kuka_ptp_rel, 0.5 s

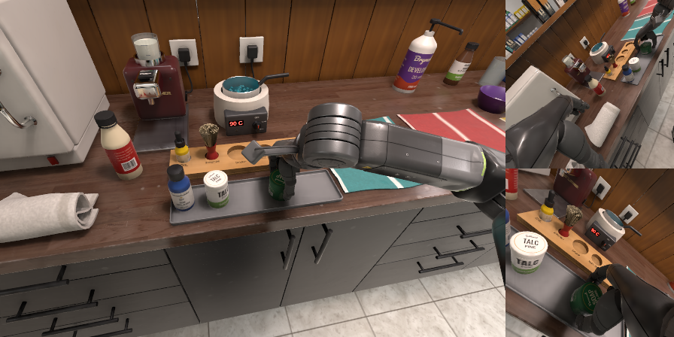R joints 83 48 -70 127 -126 93 -109, 453 -155 948, 0 0 -100, 100 1 0, 58, tips 15 11 124, 24 84 125, 6 84 125, -10 40 66, -22 39 59. L joints 127 82 -75 115 109 -93 12, 353 337 1153, 0 0 -100, -88 47 0, 96, tips 15 12 123, 21 -106 124, 4 -106 125, -13 -107 122, -28 -104 102. Torso joints 239. Base. Head -11 39. Camera 121 -16 1330, 70 -15 -70, -20 -98 2

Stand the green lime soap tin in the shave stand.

R: GRIP(35.5)
R: SET_thumb({thumb_x 1.3, thumb_y 11.6, thumb_z -0.4})
R: SET_index({index_x -0.8, index_y -6.3, index_z 0.1})
R: SET_middle({middle_x 0.0, middle_y -6.9, middle_z -0.3})
R: SET_ring({ring_x 0.0, ring_y 0.6, ring_z -2.0})
R: SET_little({little_x 0.8, little_y 0.3, little_z -1.2})
